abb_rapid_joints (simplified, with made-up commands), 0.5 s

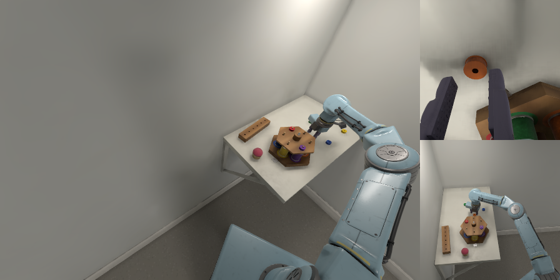R joints 23 75 63 53 148 -94 107, 745 -27 36, 0 0 -100, -82 -57 0, 35. Torso joints 522. Base. Camera 10 218 655, 59 28 -76, 43 -90 0
MoveAbsJ [23.2,74.6,62.6,53.5,147.6,-93.9,107.1], v10, fine, tool0;
g_MoveTo 34.7;
Set_torso [521.5];
Set_base [0.0,0.0,0.0];

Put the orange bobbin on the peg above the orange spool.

MoveAbsJ [23.1,75.3,62.2,53.7,146.7,-92.6,106.9], v30, fine, tool0;
